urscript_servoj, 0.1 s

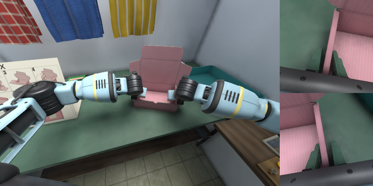R joints 112 32 -88 101 46 -82 70, 625 -151 807, 55 -10 -83, -2 -99 11, 24. L joints 112 23 -89 95 46 -82 72, 630 86 808, 57 7 -82, -3 -99 -10, 24. Torso joints 316. Base. Head 7 44. Camera 220 11 1221, 72 9 -69, 13 -99 0
servoj([1.9544, 0.5658, -1.5359, 1.7565, 0.8096, -1.4268, 1.2299]) # right
rq_move(199) # right
servoj([1.9622, 0.4017, -1.5467, 1.6592, 0.7942, -1.4329, 1.2510]) # left
rq_move(200) # left
set_torso([0.316])
set_base([0.000, 0.000, 0.0000])
set_head([0.1290, 0.7684])

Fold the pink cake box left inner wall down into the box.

servoj([1.9333, 0.5740, -1.5556, 1.7594, 0.7613, -1.3976, 1.2439]) # right
servoj([1.9460, 0.4032, -1.5630, 1.6517, 0.7567, -1.4095, 1.2636]) # left
set_base([0.000, 0.000, -0.0001])
